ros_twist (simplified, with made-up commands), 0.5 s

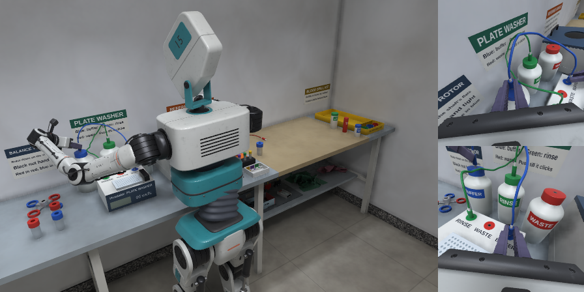R 528 140 135, 81 25 -53, 30 -95 0, 14. L 675 370 249, 57 -62 -54, -74 -67 -1, 14. Base. Camera -916 566 857, 76 -50 -41, -57 -82 -4

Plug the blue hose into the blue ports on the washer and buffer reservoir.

right_twist: {linear: {x: -0.001, y: 0.001, z: -0.051}, angular: {x: 0.00, y: 0.00, z: 0.00}}
right_gripper: {position: 0.000}
left_twist: {linear: {x: 0.000, y: -0.002, z: -0.051}, angular: {x: 0.00, y: 0.00, z: 0.00}}
left_gripper: {position: 0.000}
cmd_vel: {linear: {x: 0.000, y: 0.000}, angular: {z: 0.000}}
